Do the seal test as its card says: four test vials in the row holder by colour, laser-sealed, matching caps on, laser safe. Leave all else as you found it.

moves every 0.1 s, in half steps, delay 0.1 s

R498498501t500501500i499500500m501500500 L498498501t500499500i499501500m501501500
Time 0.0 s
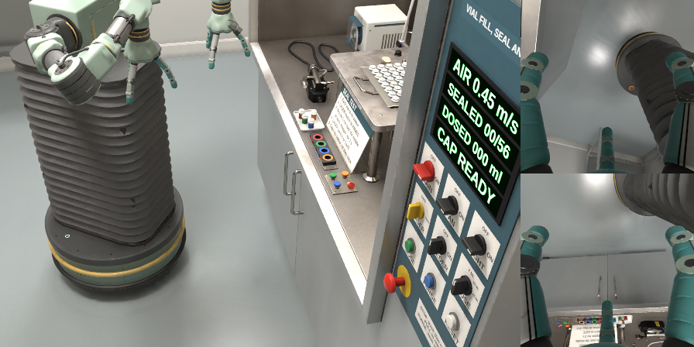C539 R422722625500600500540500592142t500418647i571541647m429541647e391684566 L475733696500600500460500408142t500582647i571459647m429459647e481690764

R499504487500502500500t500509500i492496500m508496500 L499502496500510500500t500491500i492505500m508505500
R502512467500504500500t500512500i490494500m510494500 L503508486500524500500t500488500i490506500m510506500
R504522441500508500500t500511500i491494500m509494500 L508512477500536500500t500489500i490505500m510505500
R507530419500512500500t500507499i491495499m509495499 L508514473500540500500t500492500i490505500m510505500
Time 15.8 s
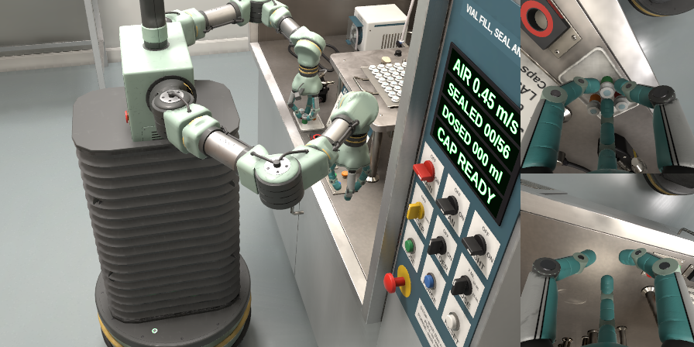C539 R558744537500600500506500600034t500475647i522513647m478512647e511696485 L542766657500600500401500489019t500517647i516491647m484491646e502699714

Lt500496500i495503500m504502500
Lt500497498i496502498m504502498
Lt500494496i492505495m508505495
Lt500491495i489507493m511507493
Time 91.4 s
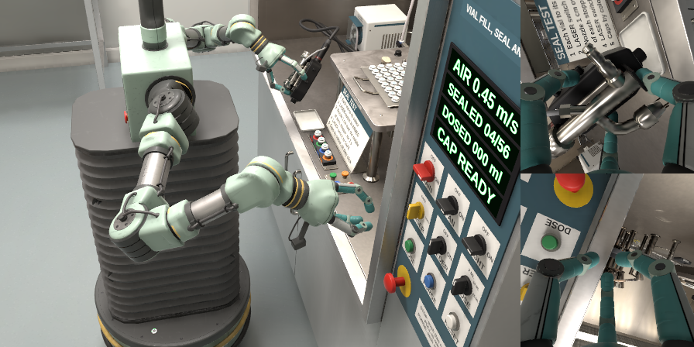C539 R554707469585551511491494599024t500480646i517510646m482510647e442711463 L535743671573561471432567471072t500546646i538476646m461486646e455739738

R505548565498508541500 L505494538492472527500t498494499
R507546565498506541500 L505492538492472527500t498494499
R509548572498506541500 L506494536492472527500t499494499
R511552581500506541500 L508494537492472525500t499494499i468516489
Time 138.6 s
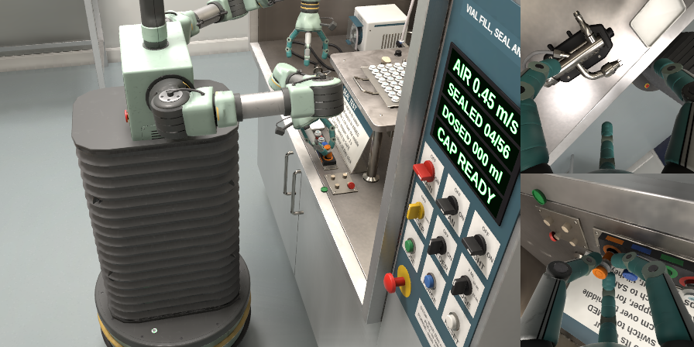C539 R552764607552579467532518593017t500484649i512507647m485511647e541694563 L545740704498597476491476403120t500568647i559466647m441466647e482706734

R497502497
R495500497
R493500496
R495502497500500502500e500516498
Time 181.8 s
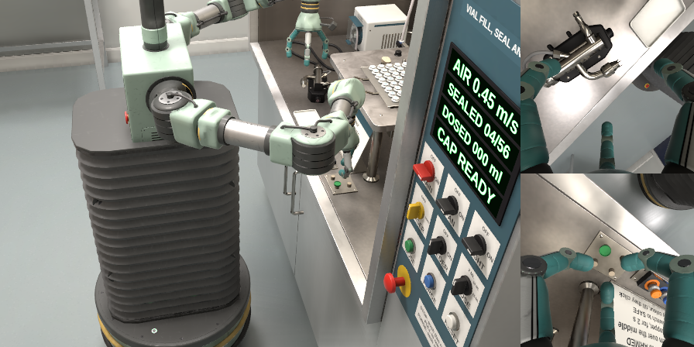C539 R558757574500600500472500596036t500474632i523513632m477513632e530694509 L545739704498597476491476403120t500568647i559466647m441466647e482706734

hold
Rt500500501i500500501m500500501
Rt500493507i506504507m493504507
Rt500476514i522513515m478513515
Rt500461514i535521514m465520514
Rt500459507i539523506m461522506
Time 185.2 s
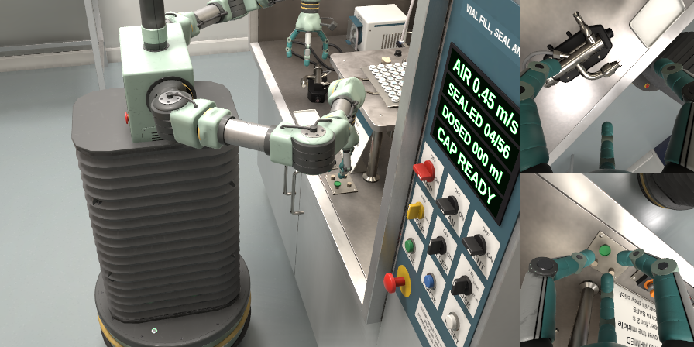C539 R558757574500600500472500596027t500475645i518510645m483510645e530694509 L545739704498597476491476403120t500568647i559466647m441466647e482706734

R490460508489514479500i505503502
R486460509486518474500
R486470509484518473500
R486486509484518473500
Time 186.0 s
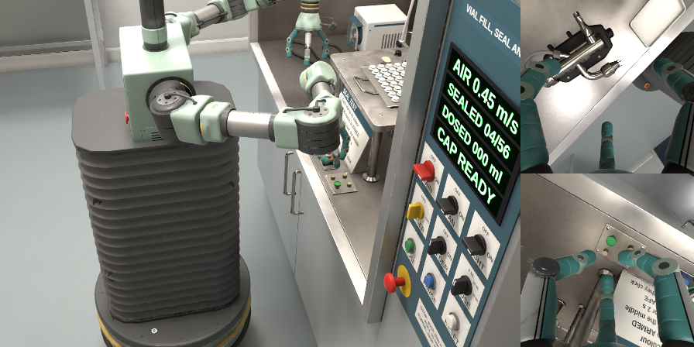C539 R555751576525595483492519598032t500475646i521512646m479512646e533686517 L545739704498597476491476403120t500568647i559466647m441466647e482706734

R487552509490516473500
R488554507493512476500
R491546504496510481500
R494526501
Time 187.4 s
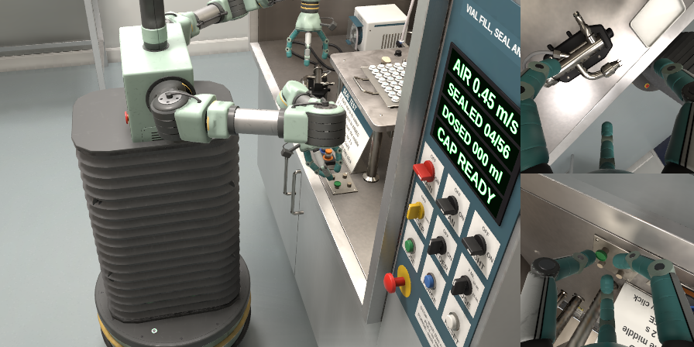C539 R553764578544585471513527596027t500475646i513508644m479512646e538692530 L545739704498597476491476403120t500568647i559466647m441466647e482706734

Ri494496496
Ri494497496
Ri494497496
Ri494497495
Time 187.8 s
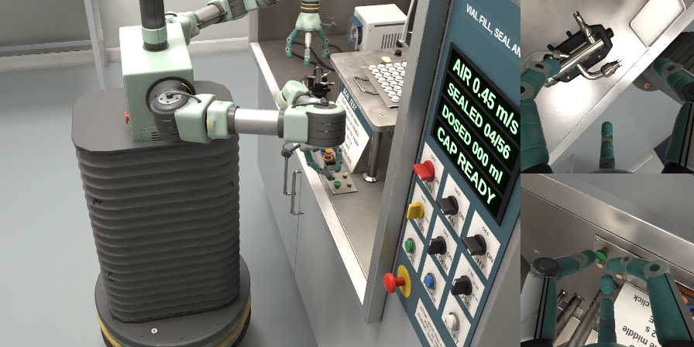C539 R553764578544585471513527596021t500475646i506503639m479512646e538692530 L545739704498597476491476403120t500568647i559466647m441466647e482706734

Ri494497495
Ri494497495
Ri495497495
R500500498i495497496
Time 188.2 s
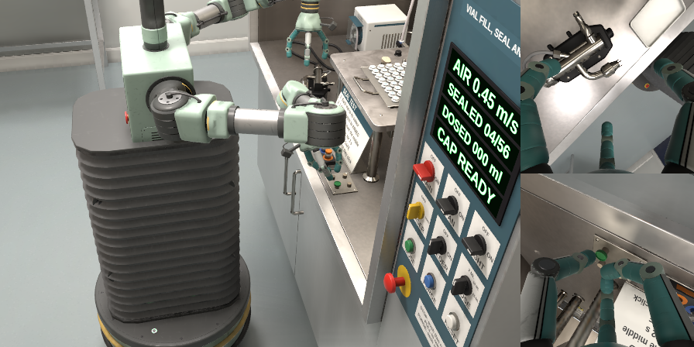C539 R553764578544585471513527596017t500475646i499500633m479512646e538692530 L545739704498597476491476403120t500568647i559466647m441466647e482706734

R506510493i496497496
R511522488i496497497
R512526486i496498497
R509524488i496498497
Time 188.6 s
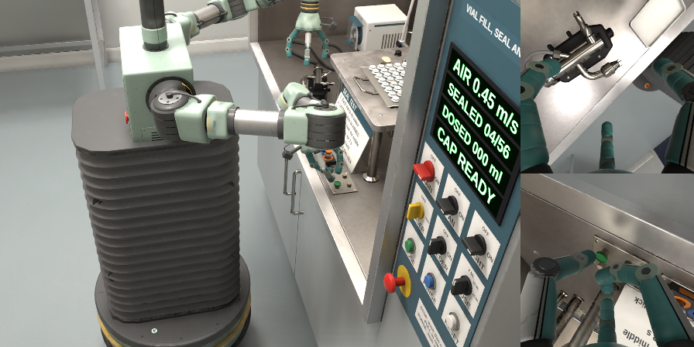C539 R554766577544585471513527596022t500475646i494496628m479512646e538693529 L545739704498597476491476403120t500568647i559466647m441466647e482706734

R509520490
R508518492i498499498
hold
hold
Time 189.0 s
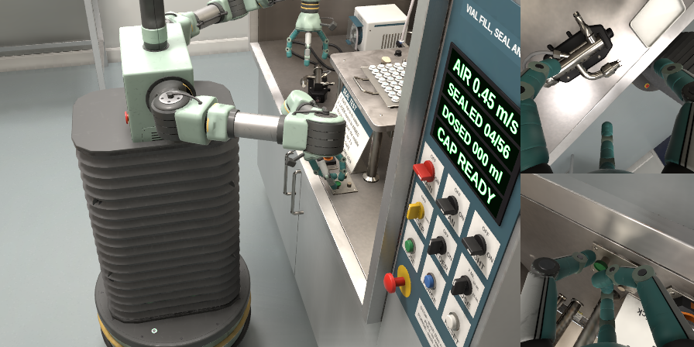C539 R556770576544585471513527596024t500475646i490494626m479512646e538697527 L545739704498597476491476403120t500568647i559466647m441466647e482706734

hold
hold
hold
Rt500506500m503498501
Rm504498500
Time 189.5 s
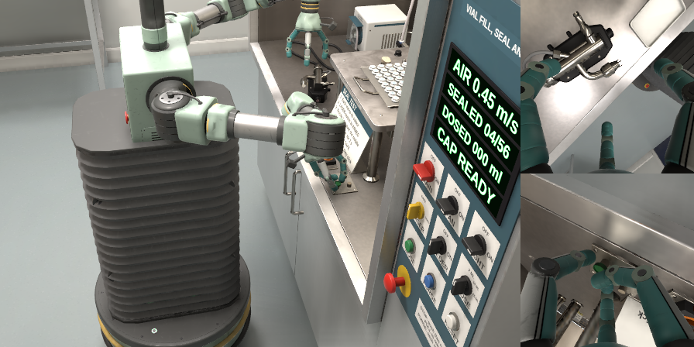C539 R556771575544585471513527596024t500475646i489494625m479512646e538697527 L545739704498597476491476403120t500568647i559466647m441466647e482706734

Rt500506499m505498499
Rt500507498m505497498
Rt500507498m505497498
Rt500507499
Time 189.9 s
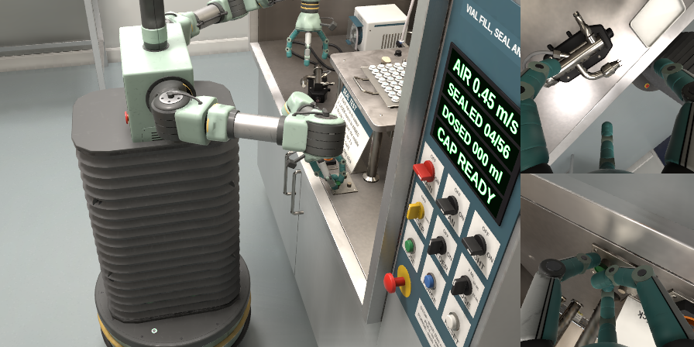C539 R556771575544585471513527596017t500483646i489494625m483511646e538697527 L545739704498597476491476403120t500568647i559466647m441466647e482706734

Rt500506499m504496499
Rt500508497
Rm505495498
hold
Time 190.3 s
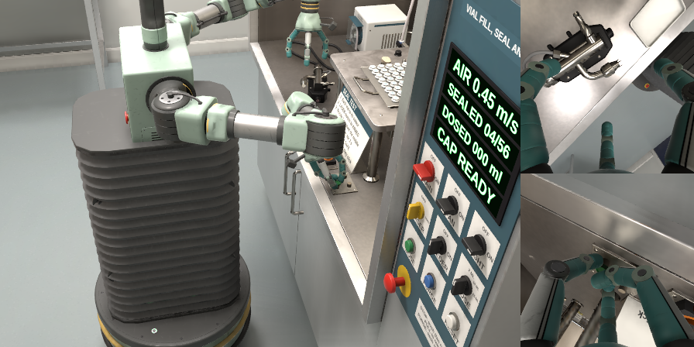C539 R556771575544585471513527596016t500486646i489494625m482512647e538697527 L545739704498597476491476403120t500568647i559466647m441466647e482706734

hold
hold
R496482501
R491464502
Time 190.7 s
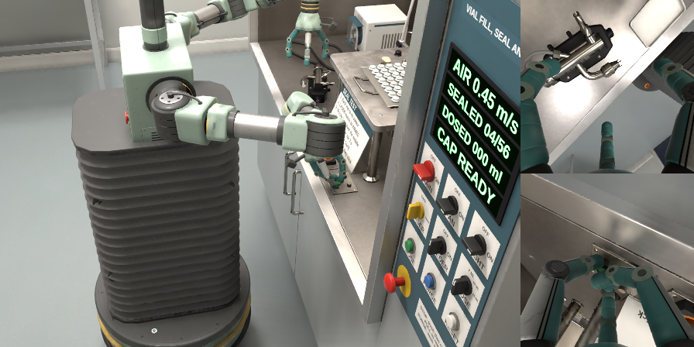C539 R556771575544585471513527596015t500487646i489494625m482513647e538697527 L545739704498597476491476403120t500568647i559466647m441466647e482706734

R490456500504500507500e494472484
R492462492510502517500e487482468
R495472485517502525500
R496476481522500530500
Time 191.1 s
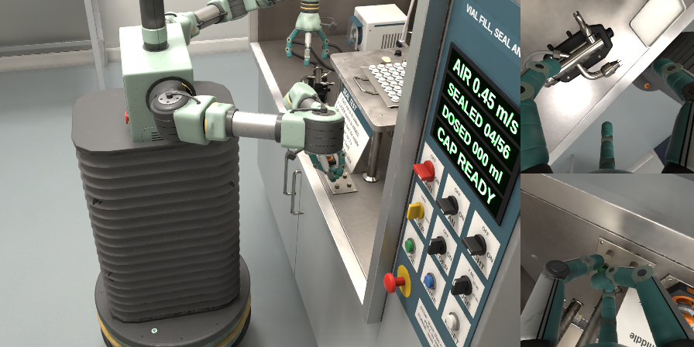C539 R555765575540587473512525596015t500487646i489494625m483513647e537693524 L545740704498597476491476403120t500568647i559466647m441466647e482706734

R497480477523500534500
R497480477525500535500
R499480477525500535500
R499484477525500535500
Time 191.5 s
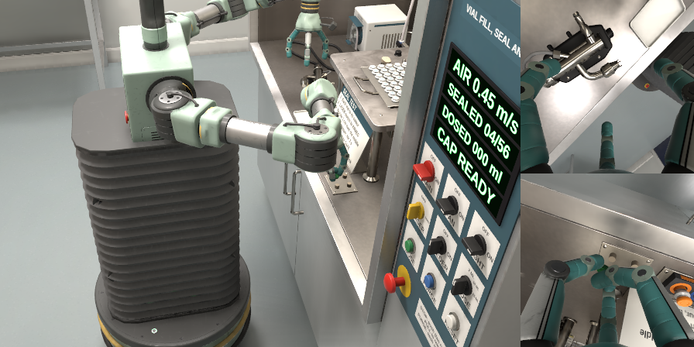C539 R554761572519597487508511599015t500487646i489494625m483513647e532694512 L545739704498597476491476403120t500568647i559466647m441466647e482706734

R501486478525500535500
R503490478523500534500
R508492477523500534500
R508494477522500536500
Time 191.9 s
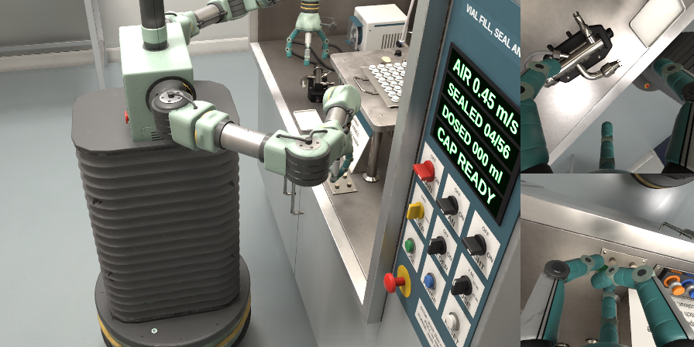C539 R554759569499600501507499600015t500487646i489494625m483513647e527697503 L545739704498597476491476403120t500568647i559466647m441466647e482706734

R509498480524500537500
R509498480525500535500
R511502480525500535500
R511502480523500534500
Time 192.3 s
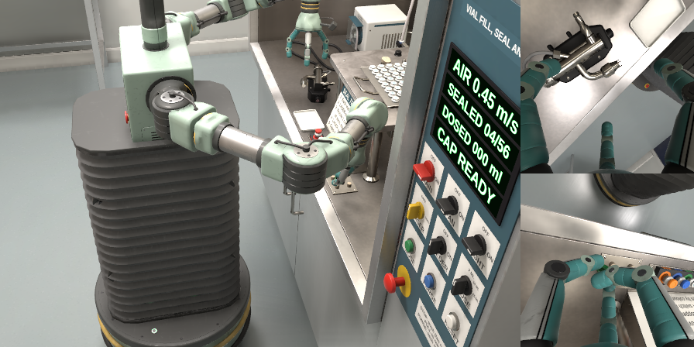C539 R555759565473595517509484598015t500487646i489494625m483513647e525700501 L545739704498597476491476403120t500568647i559466647m441466647e482706734

R513506480523500534500
R515510479523500534500
R519512480523500534500
R521516482523500534500
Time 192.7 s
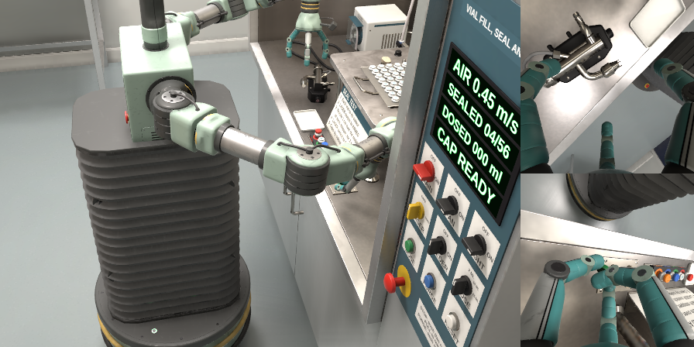C539 R558760562455585529513474596015t500487646i489494625m483513647e527703503 L545739704498597476491476403120t500568647i559466647m441466647e482706734

R521516482523500534500
R519518482523500532500
R516514483520500527500
R510514486517498525500
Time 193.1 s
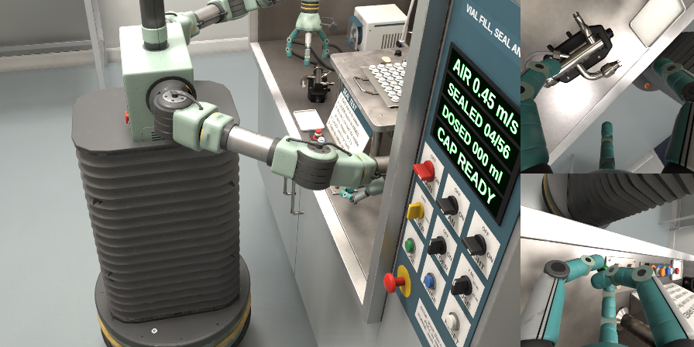C539 R562763558437565542521462590015t500487646i489494625m483513647e532707513 L545739704498597476491476403120t500568647i559466647m441466647e482706734

R507508487513498522500
R505504495509500513500
R503498503505502503500
R497496503
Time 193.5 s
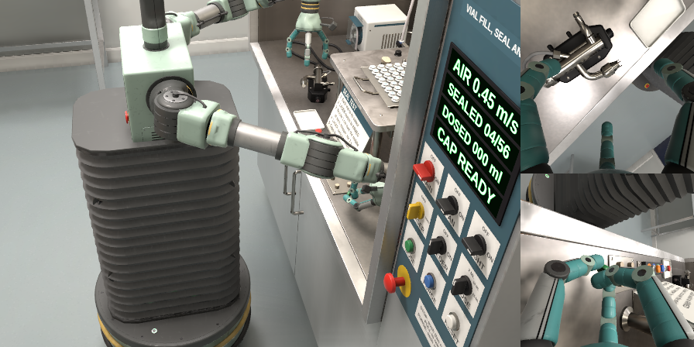C539 R564765556429554546526459587015t500487646i489494625m483513647e537712528 L545739704498597476491476403120t500568647i559466647m441466647e482706734

hold
hold
hold
R490500500
R488504499
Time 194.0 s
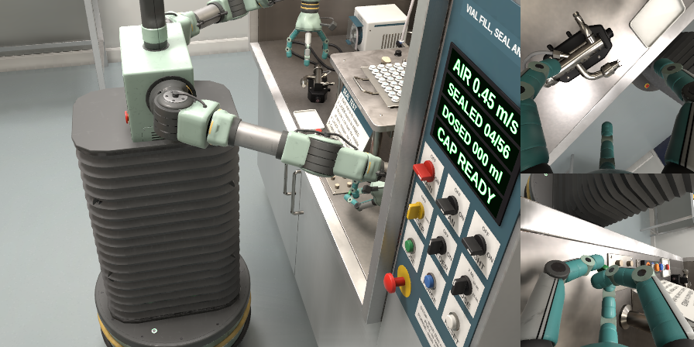C539 R565764557430553547526458587015t500487646i489494625m483513647e538713530 L545739704498597476491476403120t500568647i559466647m441466647e482706734

R486508499498500500500
R488508499499500498500
R488508497
R488508497499500498500
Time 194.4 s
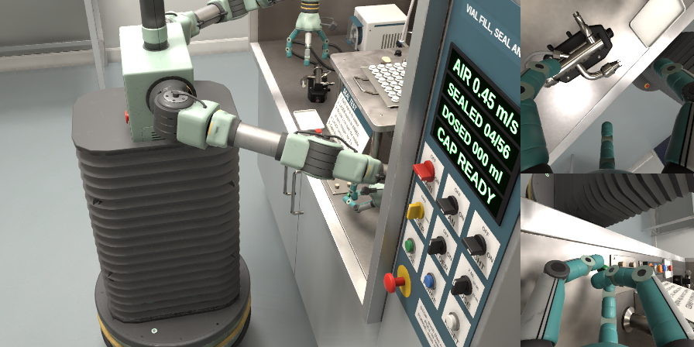C539 R564766556430554546526458587015t500487646i489494625m483513647e537713528 L545739704498597476491476403120t500568647i559466647m441466647e482706734

R488510499
R490510500499500498500
R490510500
R492506500
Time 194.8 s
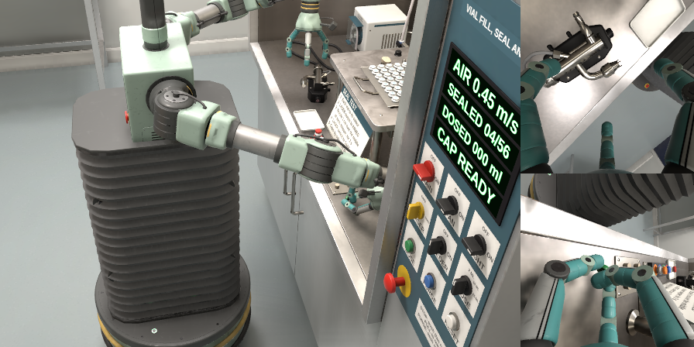C539 R563768556430555546525459587015t500487646i489494625m483513647e536714526 L545739704498597476491476403120t500568647i559466647m441466647e482706734

R492504500
R494502501
R494502501
R494502501
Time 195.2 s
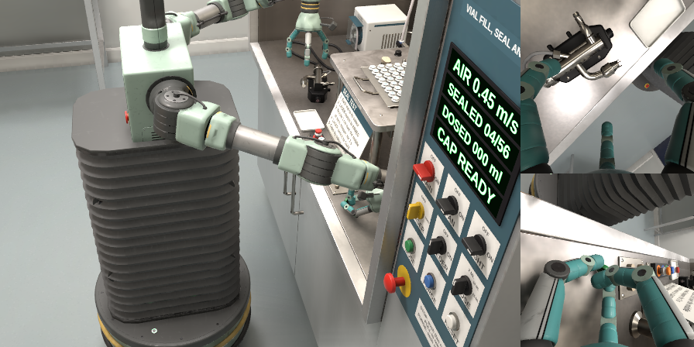C539 R563770556431555546525459588015t500487646i489494625m483513647e536715525 L545739704498597476491476403120t500568647i559466647m441466647e482706734

R494502501
R494502501
R494502501
R492504500
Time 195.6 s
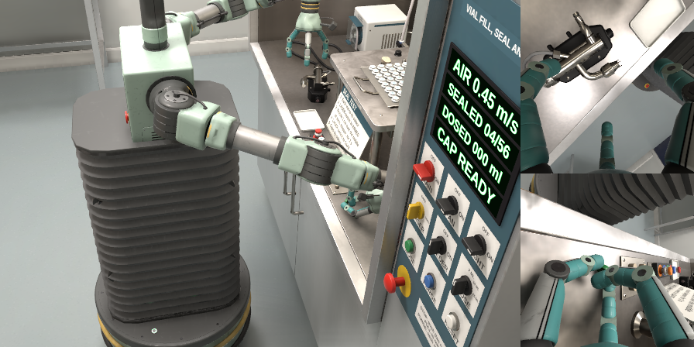C539 R563771556431555546525459588015t500487645i489494625m483513647e536716526 L545739704498597476491476403120t500568647i559466647m441466647e482706734

R494496501
hold
hold
hold
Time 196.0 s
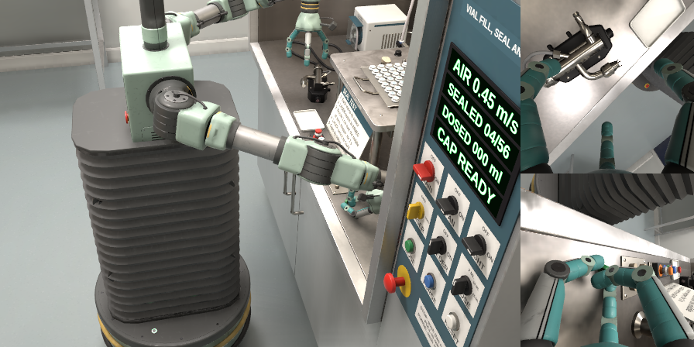C539 R563771556431555546525459588015t500487645i489494625m484514647e536716526 L545739704498597476491476403120t500568647i559466647m441466647e482706734

hold
hold
R491496502t500496499m496502500
Rm497502499
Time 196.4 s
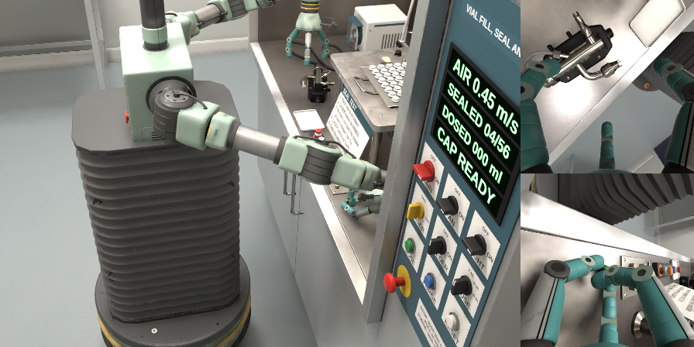C539 R563771556431555546525459588015t500487645i489494625m483514647e536716526 L545739704498597476491476403120t500568647i559466647m441466647e482706734

Rt500496499m497502499
Rt500495500m496502500
Rt500495500m498501501
Rt500495500m499500501
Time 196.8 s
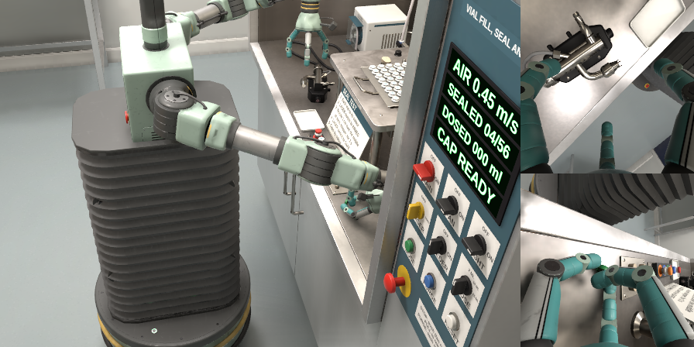C539 R563771556431555546525459588021t500482644i489494625m480516646e536716526 L545739704498597476491476403120t500568647i559466647m441466647e482706734

Rt500495500m501498501
hold
Rt500495500m501497501
Rt500495500
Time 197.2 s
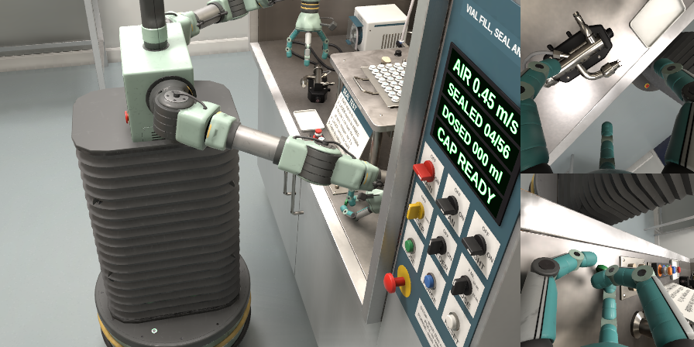C539 R563771556431555546525459587024t500477644i489494625m481515647e536716526 L545739704498597476491476403120t500568647i559466647m441466647e482706734

Rm499499500
Rt500496499m498501500
Rt500498499m497503499
Rt500500499
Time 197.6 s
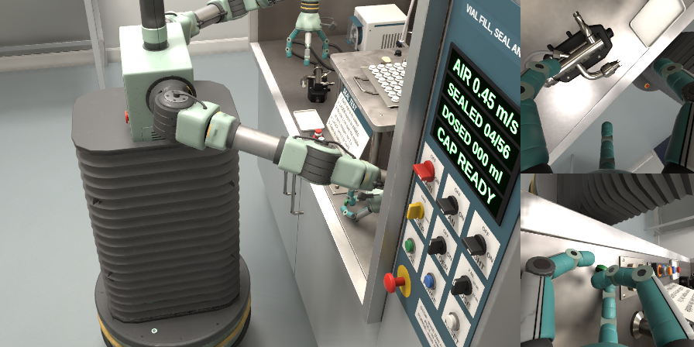C539 R563771556431555546525459588025t500474642i489494625m481514647e536716526 L545739704498597476491476403120t500568647i559466647m441466647e482706734

Rt500505498m497504499
R496490499t500508497m498503500
R499476498t500509497m498501501
R503462495t500504498m500498501
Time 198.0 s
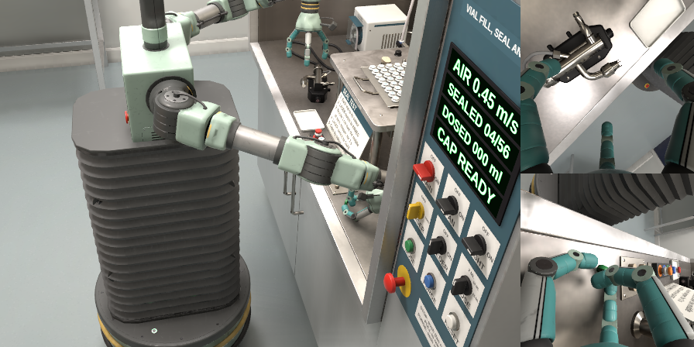C539 R563771556430555546525459588025t500479640i489494625m479518646e536716526 L545739704498597476491476403120t500568647i559466647m441466647e482706734

R504456493m500496500
R501466494m500496500
Rt500500499
R494494501m499499499
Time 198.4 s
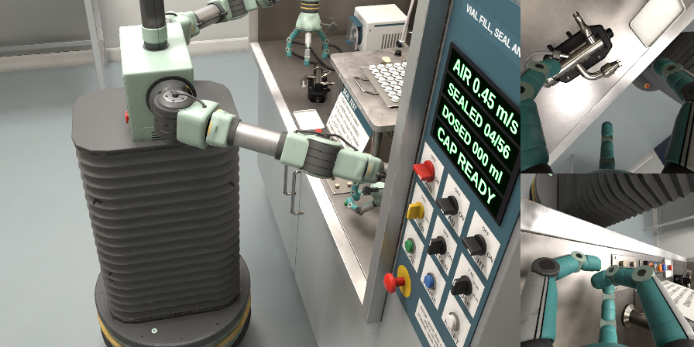C539 R565764554431555546525458587021t500483638i489494625m478514647e537712527 L545739704498597476491476403120t500568647i559466647m441466647e482706734

hold
hold
hold
R489480502495500495500t500459510i532518522m501499501
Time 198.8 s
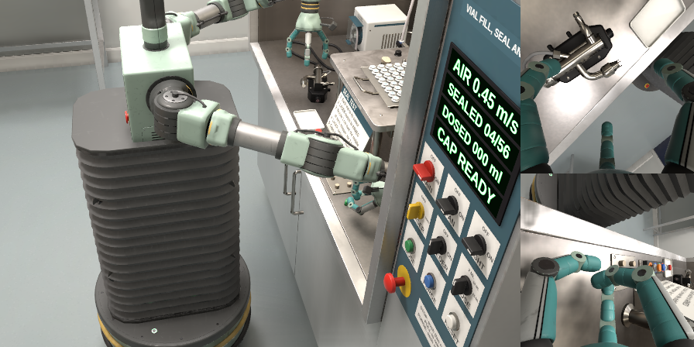C539 R565764554431555546525459588021t500483637i489494625m477514646e537712528 L545739704498597476491476403120t500568647i559466647m441466647e482706734

R487462503491500487500t500458510
R486448507483500475500t500467504
R484448508479500468500t500486500m501499500
R485452511475502465500
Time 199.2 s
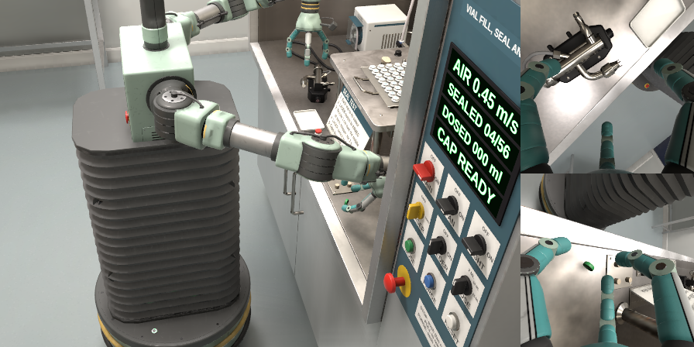C539 R564758555436565541520463591054t500442647i519511646m478513647e534706517 L545739704498597476491476403120t500568647i559466647m441466647e482706734

R485458511475502465500t500499500
R487468511475502465500t500506500
R487476509475500465500t500511500
R488484507475500465500t500514500
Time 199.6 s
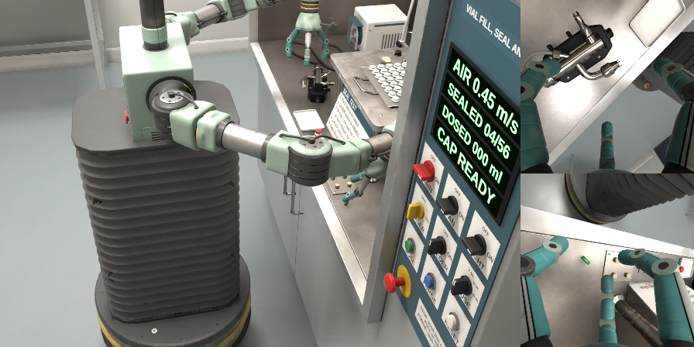C539 R562752557454583530514474596055t500442647i521512647m478513647e528698505 L545739704498597476491476403120t500568647i559466647m441466647e482706734

R488488507476500463500t500512500
R488492507476502463500t500512500
R488494507476502463500t500512500
R488496507475500465500t500513500
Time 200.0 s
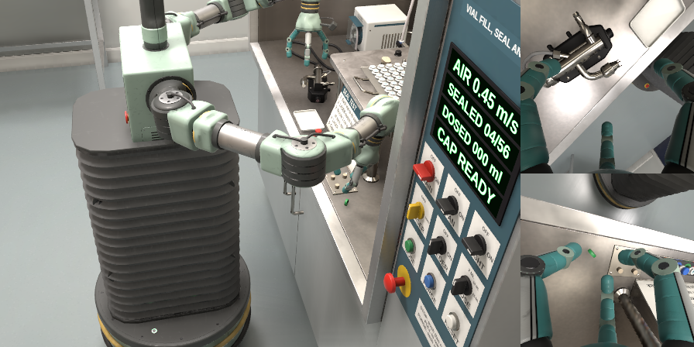C539 R561751557475596515510487599045t500459647i521512647m478513647e524695500 L545739704498597476491476403120t500568647i559466647m441466647e482706734

R490498508475500465500t500513500
R488504507475500465500t500502499i498499499m502498499
R487506509476500463500t500504498i493496497m507496497
R487508509474500463500t500503499i499500499m501499499
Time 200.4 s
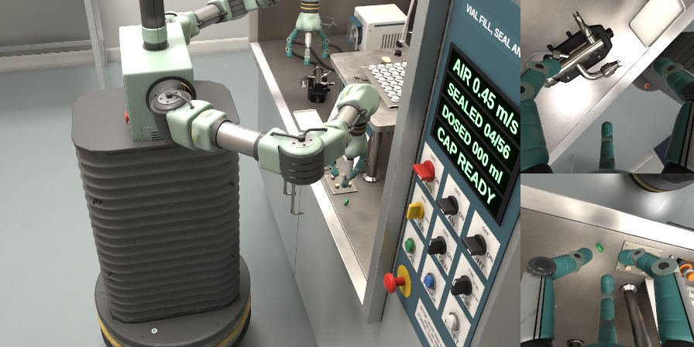C539 R560751558497600500508501600036t500470647i520511646m480512647e523692499 L545739704498597476491476403120t500568647i559466647m441466647e482706734

R488510507474500463500t500508499i496498498m504498498
R488512507476500463500t500510498i493496497m508496497
R488514507476500463500t500510497i490494495m511494495
R488520507477500466500t500498502i506503503m494503503
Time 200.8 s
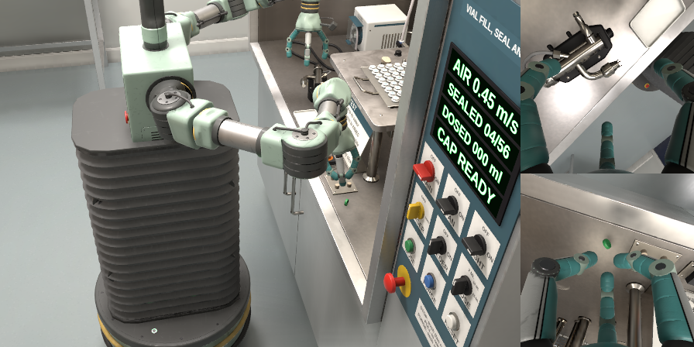C539 R559753559518597485510513599023t500478645i515509644m485509644e525690502 L545739704498597476491476403120t500568647i559466647m441466647e482706734

R488528507477500468500m490506504
R486542509479500468500
R486552509477502466500t500498500
R485554511479502468500e542494590
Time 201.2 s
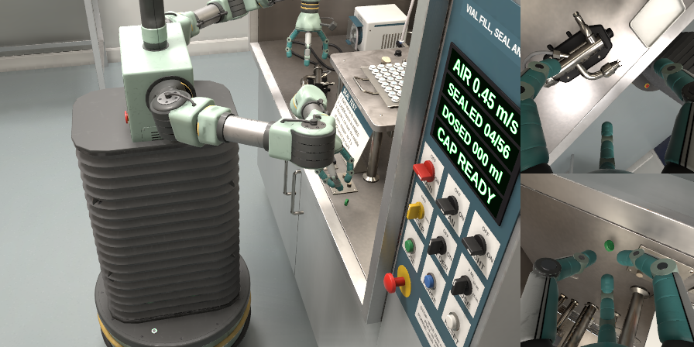C539 R557760561541586470515526595031t500476647i520511647m480512646e530690509 L545739704498597476491476403120t500568647i559466647m441466647e482706734

R487546509480500471500e540466606
R493526504486500480500e527462585
R496510499494500490500
hold
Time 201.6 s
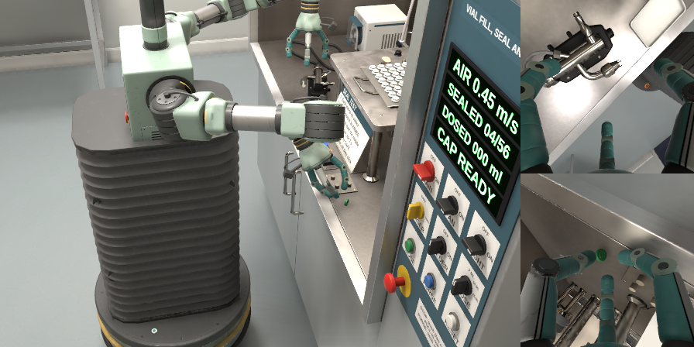C539 R556767562554574461520534592033t500476646i521512647m479512647e536687526 L545740704498597476491476403120t500568647i559466647m441466647e482706734

hold
hold
R498498500
Ri497498500
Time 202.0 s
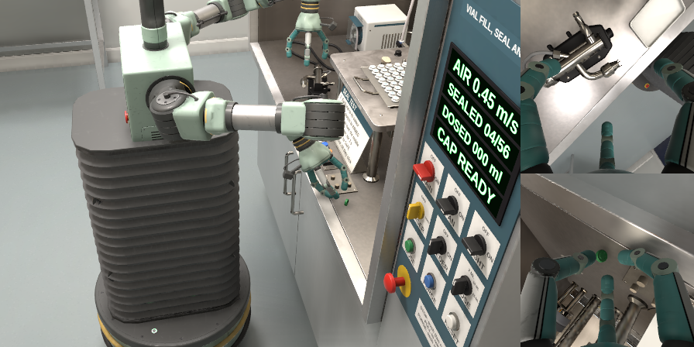C539 R556767562554574461520533592033t500476646i521512647m479512647e537686527 L545739704498597476491476403120t500568647i559466647m441466647e482706734

Ri493496497
hold
Ri493496497
Ri493496497
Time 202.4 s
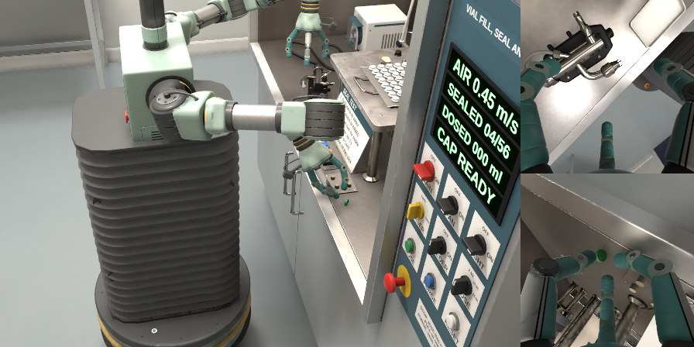C539 R556767562554574461520533592028t500476646i515508644m479512647e537686527 L545739704498597476491476403120t500568647i559466647m441466647e482706734

Ri493496496
Ri493497496
Ri494497496
Ri494497496
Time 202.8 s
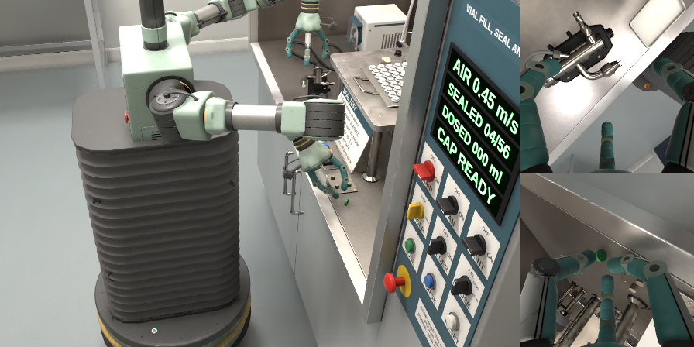C539 R556767562554574461520533592022t500476646i507504640m479512647e537686527 L545739704498597476491476403120t500568647i559466647m441466647e482706734

Ri494496496
Ri494496495
Ri494497495
Ri494497495
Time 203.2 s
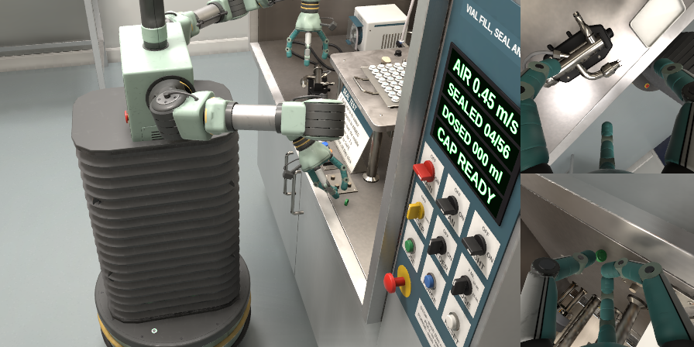C539 R556767562554574461520533592017t500476646i499500635m479512647e537686527 L545739704498597476491476403120t500568647i559466647m441466647e482706734

Ri495497495
R503502495i495497495
R511512490500498500500i495497495e499504496
R516520485i496497496e499506496
